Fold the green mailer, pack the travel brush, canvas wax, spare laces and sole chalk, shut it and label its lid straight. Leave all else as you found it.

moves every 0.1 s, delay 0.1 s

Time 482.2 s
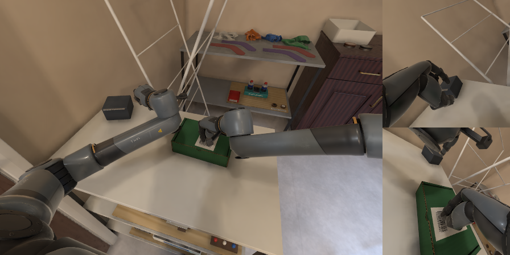C545 R515626360496600508452491587000t515543622i524551624m506551624r487552621e595542287 L454607395471587540559549435016t517477623i526431625m506456575r487459566e415597303 E517545

R498504494e502502499
Re500500500
hold
R501502498i500494498
R505490497t502501500i500500499m500503500r500504500
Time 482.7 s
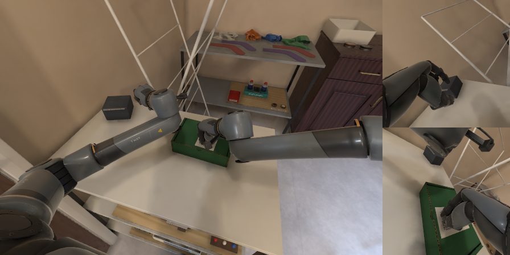C545 R514626359496600507451492587000t516543622i524551625m506551624r487552621e595542286 L454607395471587540559549435016t517477623i526431625m506456575r487459566e415597303 E517545

R512478496500501500500t501489501i501512501m500512501r499511500
R527477491500503500500t501482501i502518500m500517501r499515500
R542485485500504500500t501482501i501514501m500512500r499511499e528482473
R549491482500505500500i501510500m500510500r499509500
R551494481499506500500t500495500r499506500
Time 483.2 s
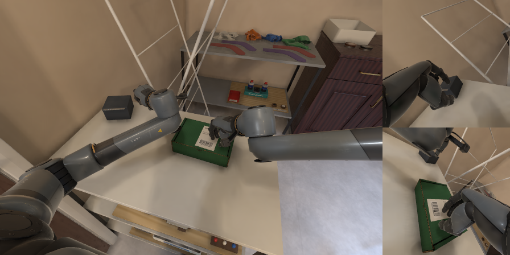C545 R531618353496600508457491590027t517525623i525568625m506567625r486567621e607534275 L454607395471587540559549435016t517477623i526431625m506456575r487459566e415597303 E517545

R551496480499506500500
R550496481499506500500
R551496481499506499500e520491461
R551496480499506499500e517489459
R551495480499506500500e514491458
